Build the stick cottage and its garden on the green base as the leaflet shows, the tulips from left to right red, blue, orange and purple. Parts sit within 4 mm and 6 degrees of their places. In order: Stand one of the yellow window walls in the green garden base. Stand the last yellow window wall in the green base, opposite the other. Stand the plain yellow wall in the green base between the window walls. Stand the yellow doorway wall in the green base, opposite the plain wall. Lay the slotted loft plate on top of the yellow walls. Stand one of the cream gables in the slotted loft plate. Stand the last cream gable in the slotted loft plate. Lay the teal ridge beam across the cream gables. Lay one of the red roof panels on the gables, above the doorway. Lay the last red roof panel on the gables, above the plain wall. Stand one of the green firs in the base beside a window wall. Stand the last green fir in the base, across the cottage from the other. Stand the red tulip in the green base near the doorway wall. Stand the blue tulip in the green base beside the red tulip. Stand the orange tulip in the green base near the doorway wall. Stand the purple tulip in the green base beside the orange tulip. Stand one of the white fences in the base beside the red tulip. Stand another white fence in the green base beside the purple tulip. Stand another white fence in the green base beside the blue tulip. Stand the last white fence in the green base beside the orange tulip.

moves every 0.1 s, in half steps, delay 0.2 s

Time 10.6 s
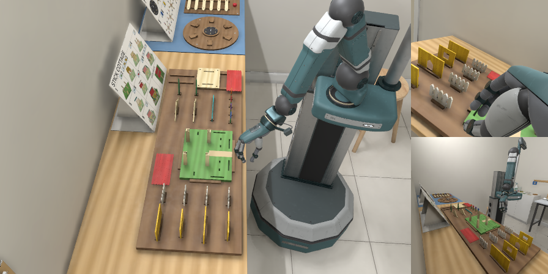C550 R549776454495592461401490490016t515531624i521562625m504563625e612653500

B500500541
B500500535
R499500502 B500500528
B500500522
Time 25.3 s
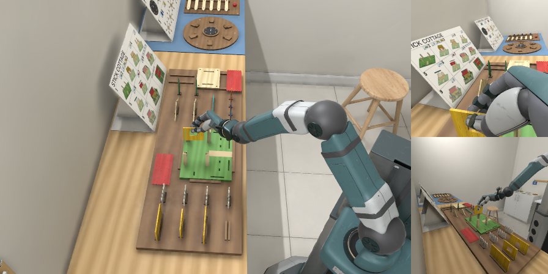C550 R499765486423564506505497600000t516539624i522553625m504554625e582671406

R514500529
hold
hold
hold
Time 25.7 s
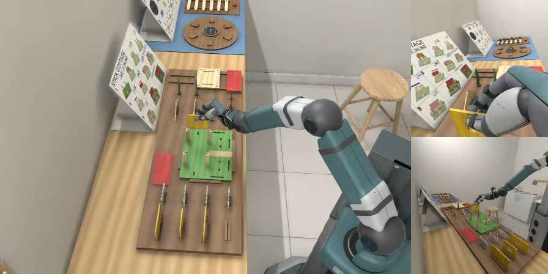C550 R503765498423563511511496599000t516539624i522553625m504554625e583677413

R503504502500502500500
R502508504499502502500
R501512503
R500512500
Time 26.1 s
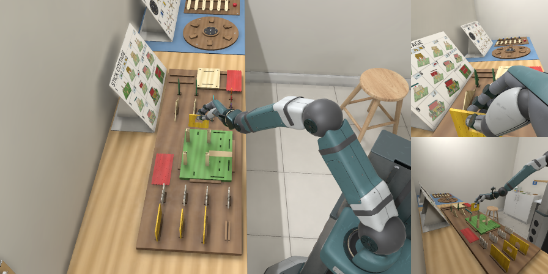C550 R503766499423563512511496599000t516539624i522553625m504554625e583677413

hold
R500502500
hold
hold
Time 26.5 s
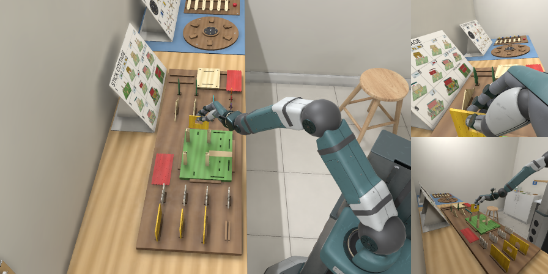C550 R504768499423562512512496599000t516539624i522553625m504554625e582678414

R499506497
R499514497
R498516499
R497512501
R500508500
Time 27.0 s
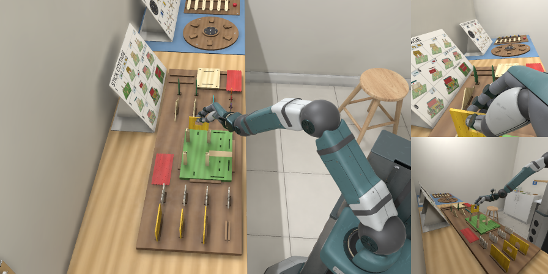C550 R503770499423562512512496599000t516539624i522553625m504554625e582679415

R503506499
R503508499
R501510498
R498508499
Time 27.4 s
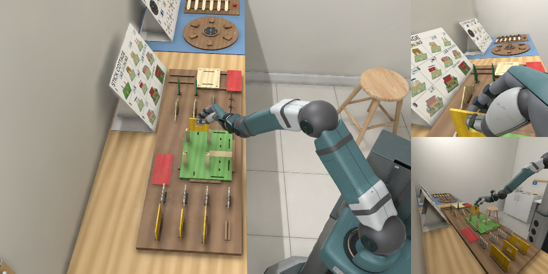C550 R503771499423562512512496599000t516539624i522553625m504554625e581680415

hold
hold
hold
R500504500499500497500
R497510501
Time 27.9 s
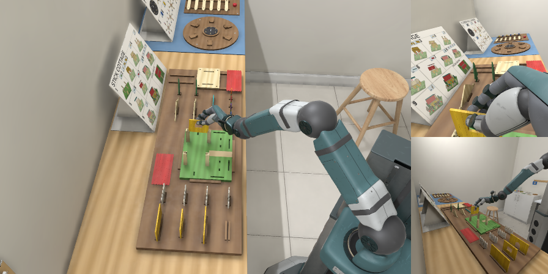C550 R503773499423562512512496599000t516539624i522553625m504554625e581681416

R494516501499500497500
R494520501
R497532501498500499500
R500542500
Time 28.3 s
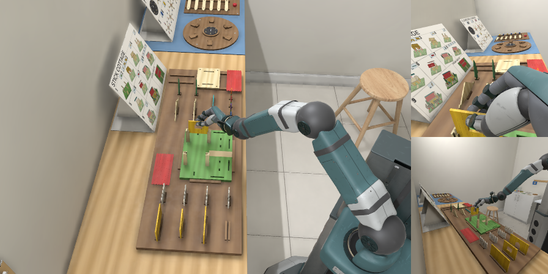C550 R503775499424564511511497599000t516539624i522553625m504553625e580682416

R500548500
R500546500
R500536500
R500522500
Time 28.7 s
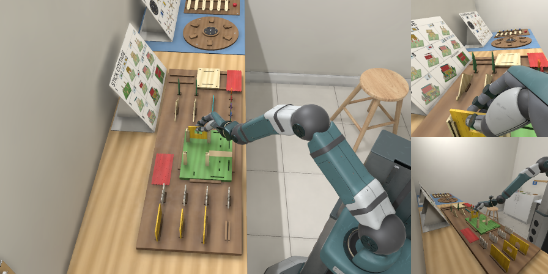C550 R502784499424564510511497599000t516539624i522553625m504553625e578687419

R500510500
hold
hold
Rt501505498i499496498m500498499
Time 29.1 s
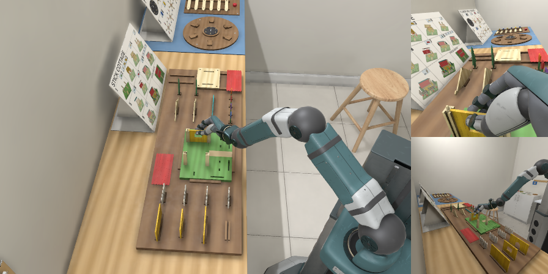C550 R502788499424564510511497599000t516538624i521553625m504553625e577691420

Rt499500500i500499500m500499500
Rt500498500i500502500m500502500
Rt500496500i500504500m500505500
Rt500494500i500509500m500508500
hold
Rt500497500i500505500
hold
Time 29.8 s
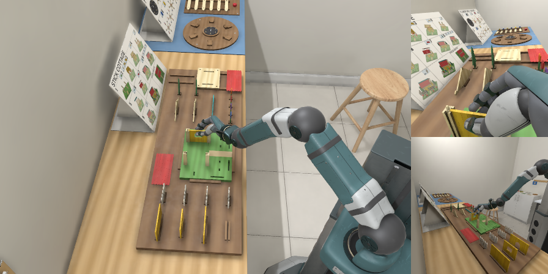C550 R502788499424564510511497599012t515533624i521559625m504560625e577691420

R501490498
R501470498
R500450500
R500438500
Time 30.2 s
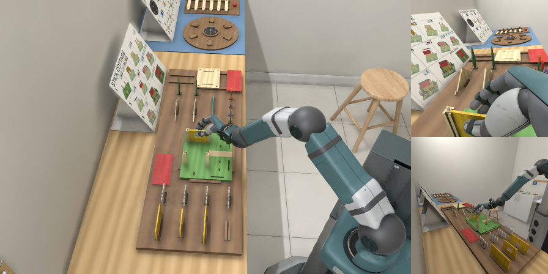C550 R502787499424564510511497599016t515531624i521562625m504562625e577690420

R511436488
R530444467
R545452448
R554462438
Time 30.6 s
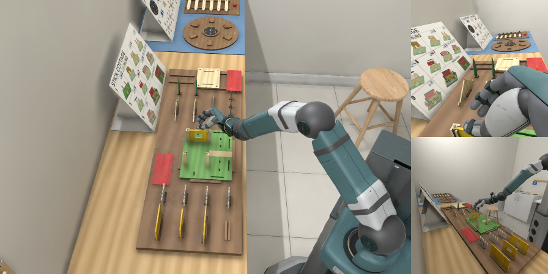C550 R504774497424564510511497599016t515531624i521562625m504562625e580682416

R543474447
R522488471
hold
hold
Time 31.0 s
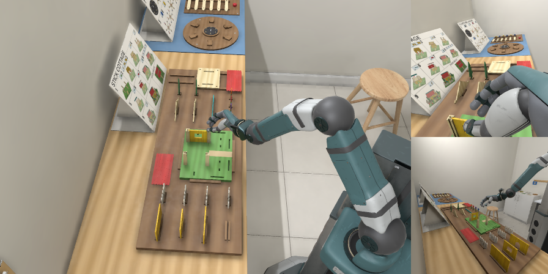C550 R514767487424564511512497599016t515531624i521562625m504562625e587670409

hold
R500500500500500500500
hold
B500500507
B500500520
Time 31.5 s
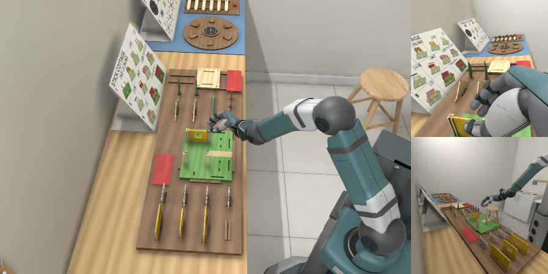C550 R514767486424564511512497599016t515531624i521562625m504562625e587669408

R499500497 B500500537
R498500496 B500500550
B500500561
B500500569
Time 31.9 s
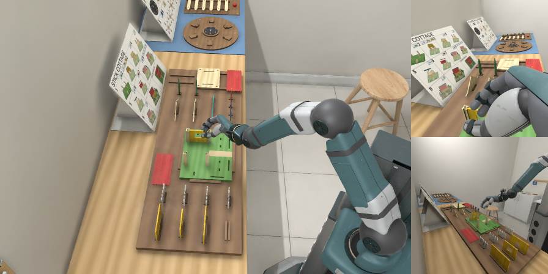C550 R506767478423564505504497600016t515531624i521562625m504562625e585669406

R500500500 B500500575
R498500499 B500500577
B500500575
B500500570
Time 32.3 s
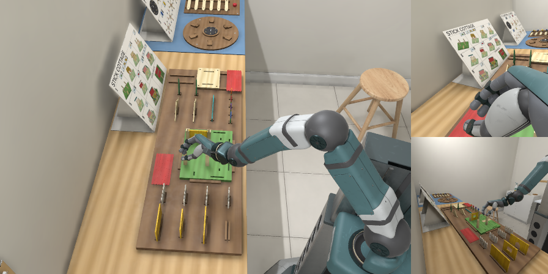C550 R487767450424564490484497599016t515531624i521562625m504562625e580669396

B500500561
B500500551
R502500501 B500500538
B500500523
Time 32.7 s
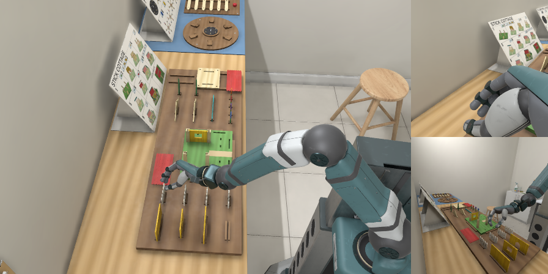C550 R475767420427564475465497594016t515531624i521562625m504562625e576669385

B499500509
R501500503 B496500501
B490500499
B483500499
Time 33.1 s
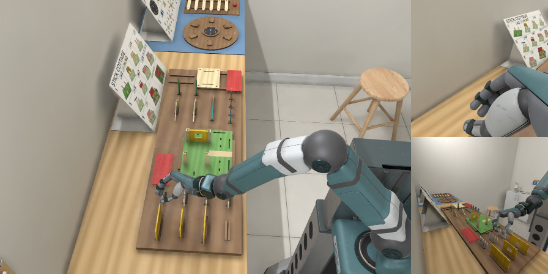C550 R473767411429564471460497592016t515531624i521562625m504562625e576669380

B477500500
R500500500 B471500500
B465500500
B458500500
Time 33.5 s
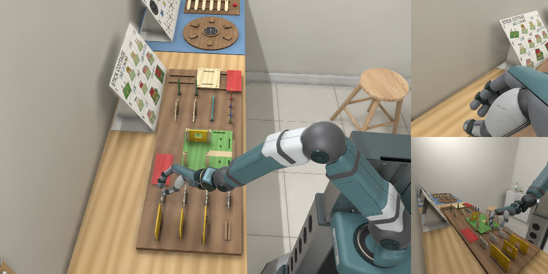C550 R474767418429564471460497592016t515531624i521562625m504562625e576669387

B453500500
B448500500
B444500500
B439500500
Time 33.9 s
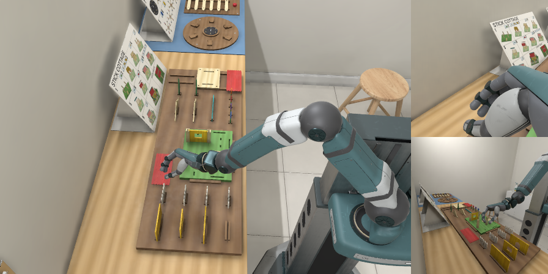C550 R475767437429564471460497592016t515531624i521562625m504562625e578669403

B435500500
B432500500
B429500500
B427500500
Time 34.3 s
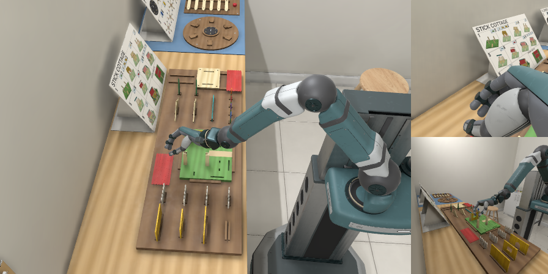C550 R478767463429564471460497592016t515531624i521562625m504562625e580669428

B425500501
B424500501
B423500500
B423500500
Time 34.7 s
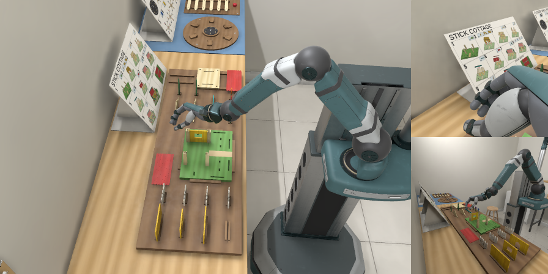C550 R481767493429564471460497592016t515531624i521562625m504562625e583669458

B423500500
B425500500
B427500500
B428500500
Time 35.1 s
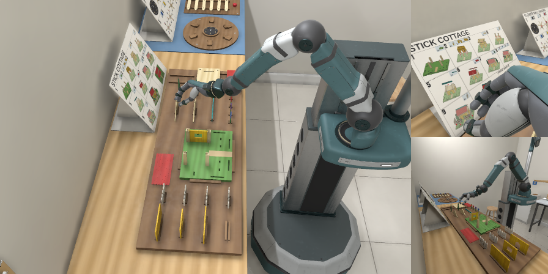C550 R484767525429564471460497592016t515531624i521562625m504562625e586669490

B431500500
B435500500
B438500500
B443500500
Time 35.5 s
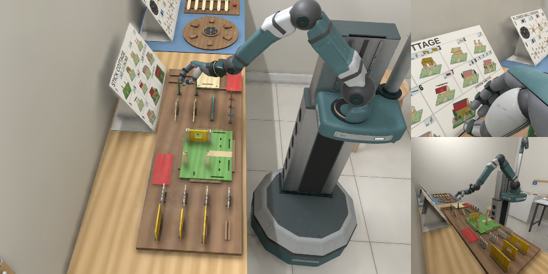C550 R486767554429564471460497592016t515531624i521562625m504562625e589669520

B447500500
B452500500
B458500500
B463500500
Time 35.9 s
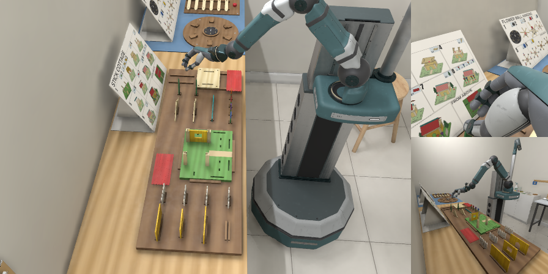C550 R488767578429564471460497592016t515531624i521562625m504562625e591669544

B469500500
B475500500
B482500500
B489500500
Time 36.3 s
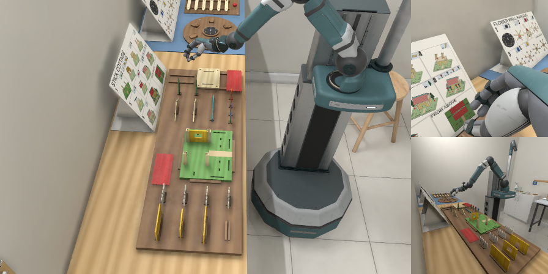C550 R490767592429564471460497592016t515531624i521562625m504562625e592669560

B495500500
hold
hold
hold
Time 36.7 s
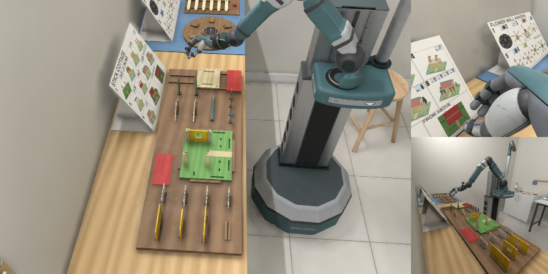C550 R490767596429564471460497592016t515531624i521562625m504562625e593669565

R519500462500494500500
R534500424500490500500
R544498404500486500500
R544500404500486500500
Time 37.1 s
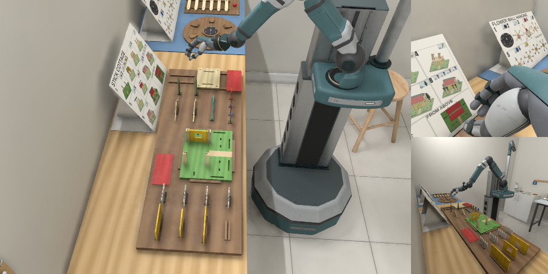C550 R492768591430564469458497591016t515531624i521562625m504562625e593668564

R542500403500484500500
R540500402500484500500
R541500400500484500500
R540500406498484499500
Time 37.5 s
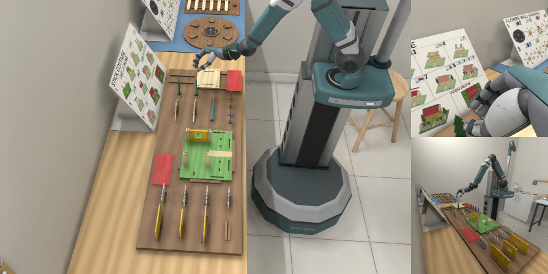C550 R502767572433564463449497586016t515531624i521562625m504562625e598663557

R525500438498488499500
hold
hold
R498500496
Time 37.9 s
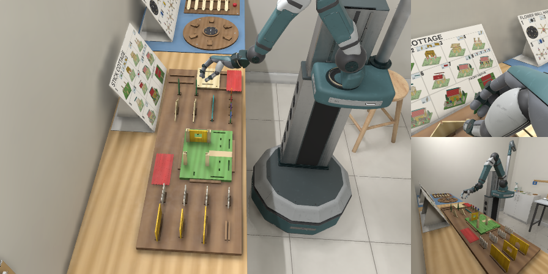C550 R509767557437564457442497581016t515531624i521562625m504562625e601659551

hold
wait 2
R499500497
hold
hold
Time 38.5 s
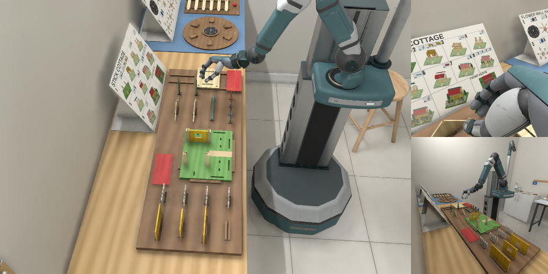C550 R508767556437564456441497581016t515531624i521562625m504562625e601659551

hold
B500500497
B499500487
B498500472
R501500503 B496500457
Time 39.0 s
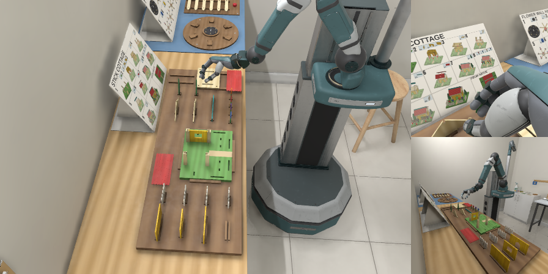C550 R508767556437564456441497581016t515531624i521562625m504562625e601659551

B495500445
R501500503 B495500435
B495500428
R500500500500500500500 B494500424
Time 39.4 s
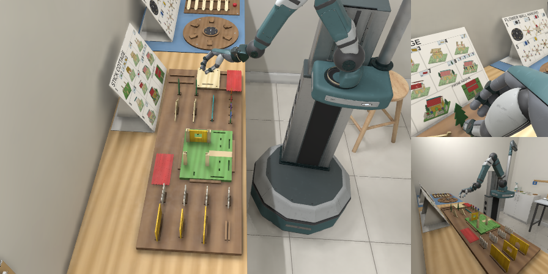C550 R509767573432564464451497587016t515531624i521562625m504562625e601659558

B494500423
B494500425
R500498500 B494500430
B495500439
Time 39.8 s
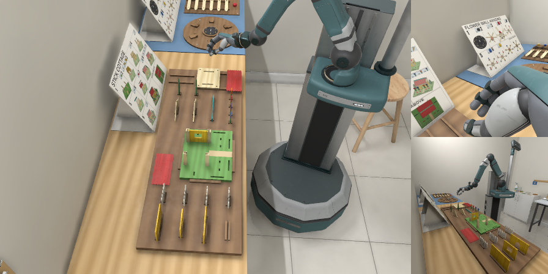C550 R516767606426564479470497595016t515531624i521562625m504562625e602659570

B496500450
B497500463
R498500499 B498500477
hold
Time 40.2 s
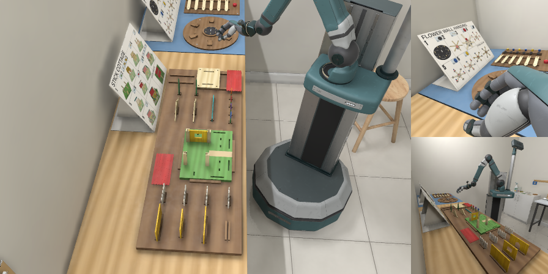C550 R527767631424564492488497599016t515531624i521562625m504562625e606659581

R499500497
hold
hold
hold
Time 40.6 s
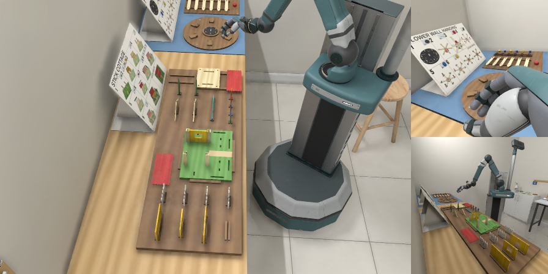C550 R530767637423564496492497600016t515531624i521562625m504562625e607659583

R498500499
R492502494500498500500
R472504484501492498500
R448508470503486495500
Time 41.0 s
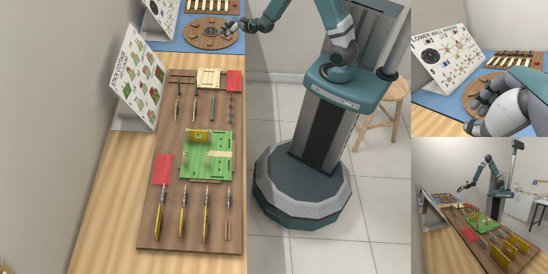C550 R530767636423564495492497600016t515531624i521562625m504562625e607659583

R422512452504478493500
R402516431506472492500
R384520404506466492500
R368524377507460490500
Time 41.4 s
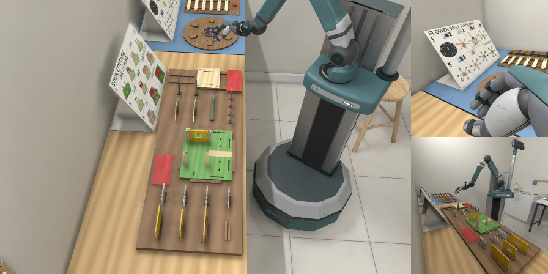C550 R518770628427567488480496598016t515531624i521562625m504562625e602661582

R358526346510454490500
R355530315511450488500
R360532282511446491500
R372532251510444492500
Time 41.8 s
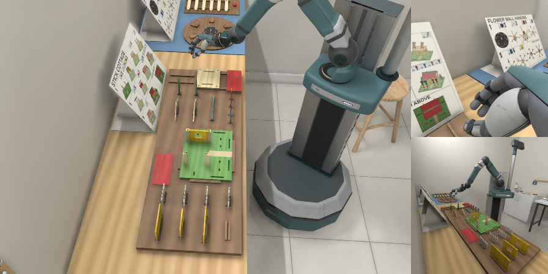C550 R491775601438573472452493587016t515531624i521562625m504562625e589668575

R388528223509444494500
R408522201505446496500
R431516185499450502500
R458508174493456503500
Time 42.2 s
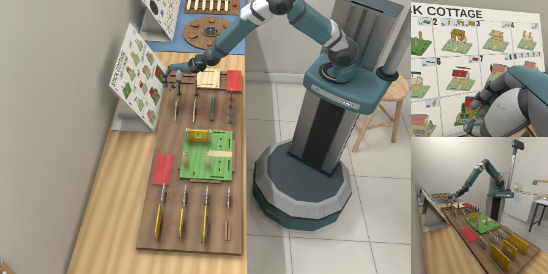C550 R466782550457580457422491562016t515531624i521562625m504562625e575679557

R488502173486460503500
R518496181484464502500
R545492199483468500500
R567490224481472499500
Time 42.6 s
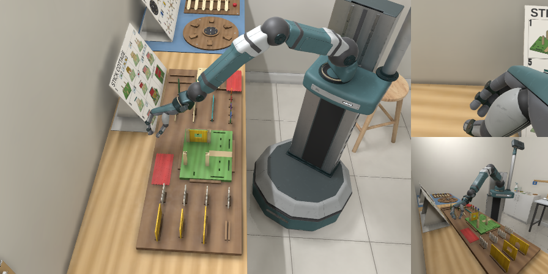C550 R459783484472577442407494536016t515531624i521562625m504562625e569693532

R583490254484474499500
R588492289487476498500
R586492327488480497500
R575494365489486498500
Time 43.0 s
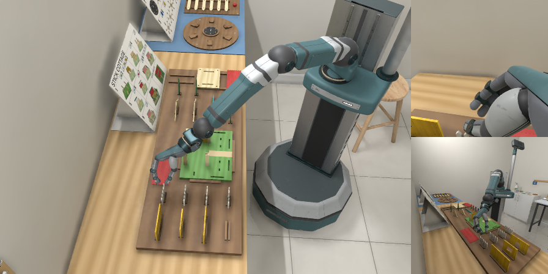C550 R473782430486570430401497517016t515531624i521562625m504562625e573705509

R557494406491490499500
R538498444496494499500
R517498475
R506498492
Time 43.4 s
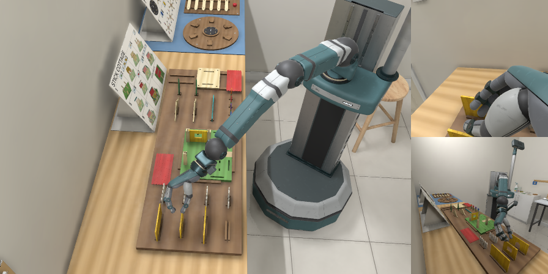C550 R486781406494566425400500508016t515531624i521562625m504562625e579713498

hold
R500500500500500500500
R500502500
R502520501
R503542499497500501500
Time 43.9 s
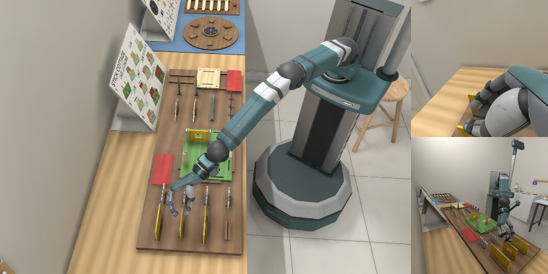C550 R488780403495566425400500506016t515531624i521562625m504562625e580713497

R501552498
R500546500
R499528502
R499512502
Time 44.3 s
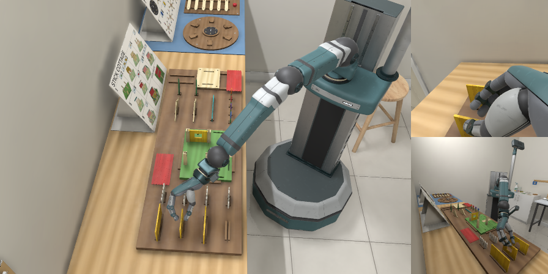C550 R489788403495565424400500506016t515531624i521562625m504562625e580718496

hold
hold
Rt500504500i500496500m500496500
hold
Ri500495500m500496500
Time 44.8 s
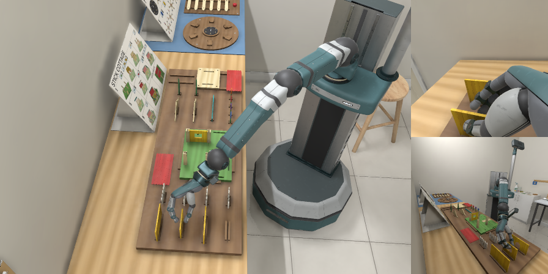C550 R488791403495565424400500506016t515531624i521562625m504562625e580721496

Rt500503500i500495500m500496500
Rt499503500i500495500m500496500
Ri500495500m500496500
Rt500503500i500495500m500496500
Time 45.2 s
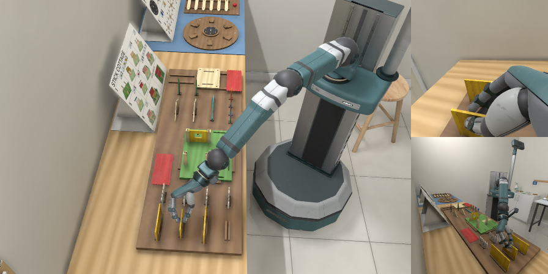C550 R488791403495565424400500506006t516536624i522556625m504556625e580721496

Rt500499500i500498500m499500500
Rt501504498i499497498m500500499
Rt501509497i499495497m500499499
Rt501512496i499494497m500497499
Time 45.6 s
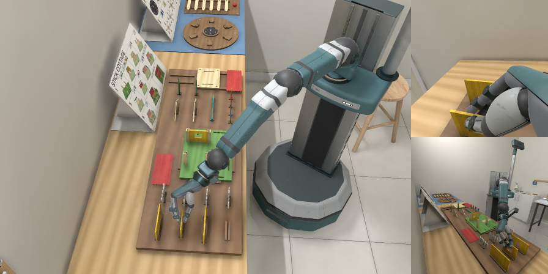C550 R488791403495565424400500506003t515536624i522553626m504554625e580721496

hold
R500492500
R500478500
R500452500
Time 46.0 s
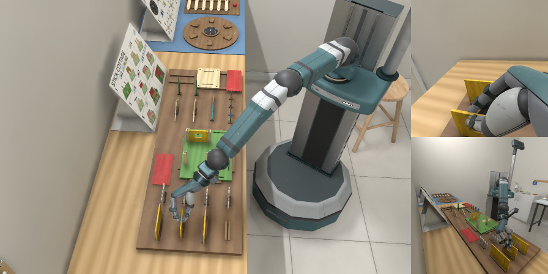C550 R488791403495565424400500506000t515538623i521553625m504554625e580721496

R502422501m501497498
R502396501
R500386500500500500500
R505392511
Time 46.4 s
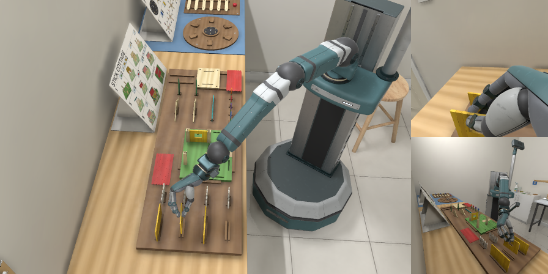C550 R488779403495565424400500507000t515538623i521553625m504554625e580714496

R514406533500502500500
R523426562500504500500
R530456588501506498500
R535478601501508498500
